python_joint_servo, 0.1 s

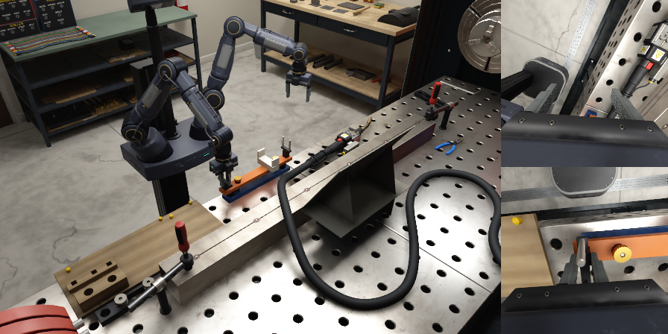R joints -51 53 -38 97 16 48 11, 418 -26 949, 0 0 -100, -1 100 0, 22. L joints 58 7 16 90 -19 72 -107, 275 530 1100, 0 0 -100, 94 35 0, 92. Torso joints 558. Base. Camera 1516 -765 1988, -63 50 -59, 64 77 -2
right.servo_j([-0.884, 0.930, -0.660, 1.690, 0.285, 0.837, 0.190])
right.gripper.move(0.022)
left.servo_j([1.008, 0.115, 0.284, 1.570, -0.328, 1.257, -1.870])
left.gripper.move(0.092)
torso.move(0.558)
base.move(0.000, 0.000, 0.000)

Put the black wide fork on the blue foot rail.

right.servo_j([-0.882, 0.932, -0.658, 1.690, 0.286, 0.835, 0.188])
right.gripper.move(0.037)
left.servo_j([1.007, 0.117, 0.284, 1.569, -0.330, 1.258, -1.868])
